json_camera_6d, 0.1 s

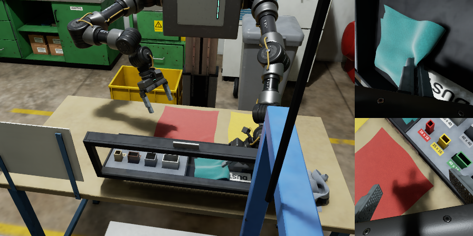R -70 -59 1249, 37 88 29, -63 47 -62, 110. L 189 184 1167, -60 58 55, 78 56 27, 3. Base. Camera 884, 0 -80 -60
{"right": {"position": [-0.070, -0.059, 1.249], "rotation": [0.687, -0.044, -0.725, -0.628, 0.467, -0.623], "gripper": 0.110}, "left": {"position": [0.189, 0.184, 1.167], "rotation": [0.153, -0.588, 0.795, 0.783, 0.563, 0.266], "gripper": 0.003}, "base": [0.000, 0.000, 0.000]}

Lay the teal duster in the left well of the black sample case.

{"right": {"position": [-0.070, -0.059, 1.249], "rotation": [0.687, -0.044, -0.725, -0.628, 0.467, -0.623], "gripper": 0.110}, "left": {"position": [0.190, 0.184, 1.167], "rotation": [0.153, -0.588, 0.795, 0.783, 0.563, 0.266], "gripper": 0.005}, "base": [0.000, 0.000, 0.000]}
